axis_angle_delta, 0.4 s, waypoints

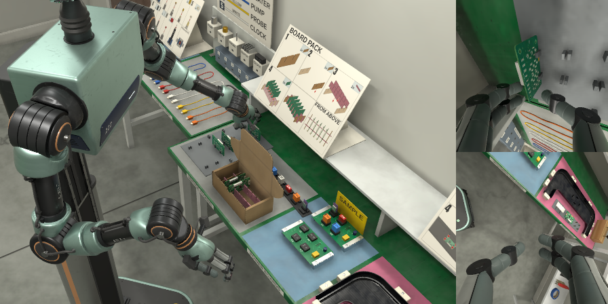R 440 -215 291, 47 15 -87, 89 -8 46, 20, tips 0 -19 145, 12 18 146, -12 18 146. L 308 662 52, 8 57 -82, -74 -52 -43, 28, tips 0 23 145, 12 -22 146, -12 -22 147. Base. Camera 656 -916 1341, -20 72 -67, 96 26 0

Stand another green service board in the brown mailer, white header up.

right position: 0.0 -0.1 0.0; rotation: 0.03 0.35 0.94 0.4; gripper: 2.0; thumb: 0.0 0.0 0.0; index: 0.0 0.0 0.0; middle: 0.0 0.0 0.0
left position: 0.0 -0.1 -0.6; rotation: 0.05 -0.99 -0.11 0.1; gripper: 2.7; thumb: 0.0 0.0 0.0; index: 0.0 0.0 0.1; middle: 0.0 0.0 0.0
base: 0.0 0.0 0.0
